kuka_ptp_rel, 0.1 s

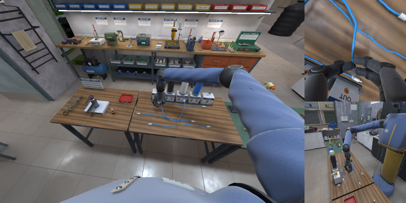R joints 81 21 -103 84 -72 -9 42, 813 -41 71, 4 0 -100, -36 93 -1, 0, tips 0 -15 159, 15 4 160, -15 10 160. Torso joints 843. Base. Camera 138 -1 858, 67 3 -74, 4 -100 0

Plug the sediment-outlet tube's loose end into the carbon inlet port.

PTP_REL {A1 -0.36, A2 0.70, A3 0.50, A4 -0.53, A5 -0.32, A6 0.03, A7 2.79}
